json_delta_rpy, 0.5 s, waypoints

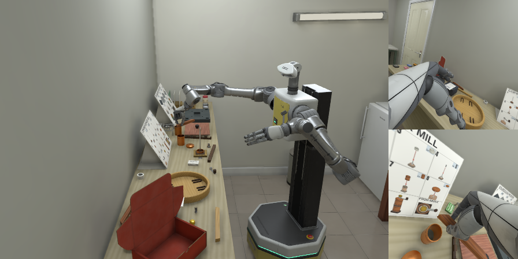R 744 -259 153, -2 -5 -100, 75 -67 2, 6, tips 16 36 134, 17 67 135, 7 48 68, -11 47 60. L 479 434 308, 70 -51 -50, -69 -67 -28, 104, tips 9 10 133, 25 -112 135, 6 -113 135, -11 -113 131. Base. Camera 1037 1835 948, -17 -91 -37, -98 19 -2

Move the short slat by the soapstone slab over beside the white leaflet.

{"right": {"position": {"x": 38.2, "y": 187.7, "z": -38.9}, "rotation": {"roll": -1.4, "pitch": 0.2, "yaw": 29.6}, "grip": 0.00, "thumb": {"thumb_x": 6.0, "thumb_y": 20.1, "thumb_z": -7.0}, "index": {"index_x": 3.0, "index_y": -19.0, "index_z": -7.0}, "middle": {"middle_x": -0.1, "middle_y": 0.1, "middle_z": 0.0}, "ring": {"ring_x": 0.0, "ring_y": -0.8, "ring_z": 0.7}}, "left": {"position": {"x": 0.1, "y": 0.3, "z": -0.2}, "rotation": {"roll": 0.0, "pitch": -0.1, "yaw": -0.1}}}
